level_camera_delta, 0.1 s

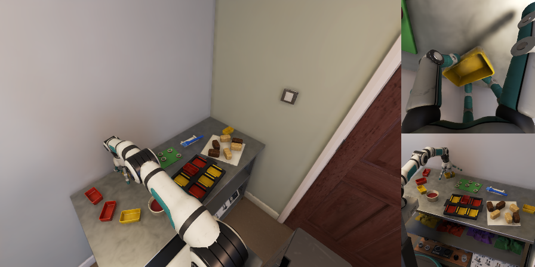R -476 834 686, -1 99 16, -100 0 -4, 59, tips 0 -38 147, 112 -36 129, 22 30 147, -22 31 147, -113 -36 129. Base. Camera 866, 0 62 78, 100 0 0

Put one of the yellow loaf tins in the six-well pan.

R500500500500500500486t500505498i497501503m499498499r501497499l504500503 B500500500
